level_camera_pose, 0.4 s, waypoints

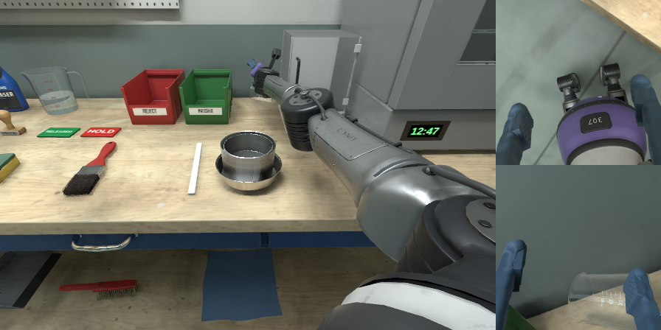R 54 229 952, -1 11 99, 75 65 -6, 100. L -284 52 201, 0 100 0, 70 0 72, 100. Camera 348, 0 56 83, 100 0 0
R513557488499511599575565494100 L429513300500600500570500572100

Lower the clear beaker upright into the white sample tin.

R513558488
